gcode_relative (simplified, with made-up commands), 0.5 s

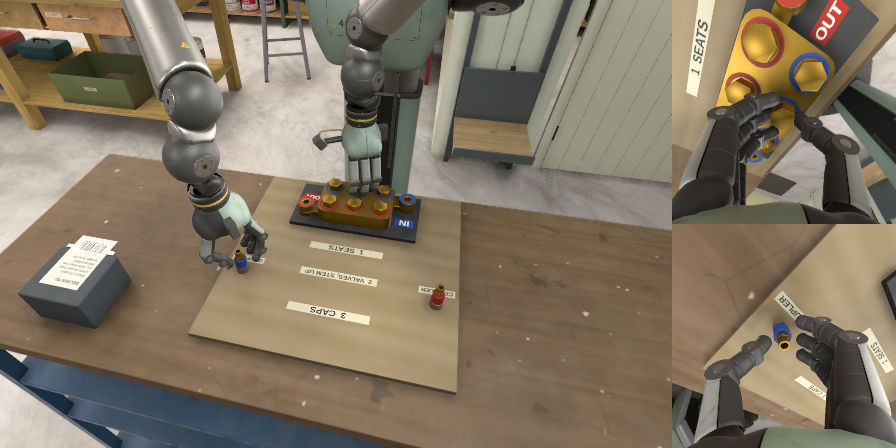R 596 -159 61, -9 6 -99, -78 62 11, 29, tips 0 -24 145, 23 22 146, 0 22 147, -23 21 146. L 363 23 76, 6 1 -100, -90 -44 -5, 22, tips 0 19 145, 23 -14 145, 0 -21 147, -23 -12 145. Base. Camera 1013 140 618, -68 -18 -71, -24 97 -2

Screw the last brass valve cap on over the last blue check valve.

T1 G91 G1 X0.0 Y0.0 Z0.0 A0.0 B0.0 C0.0 S28.0
T2 G91 G1 X0.6 Y0.0 Z0.1 A0.2 B0.0 C-6.7 S26.0
T2 M100 (thumb) 0.0 7.4 1.9
T2 M100 (index) 0.0 -1.2 0.0
T2 M100 (middle) 0.0 -10.9 3.1
T2 M100 (ring) 0.0 -1.3 -0.1
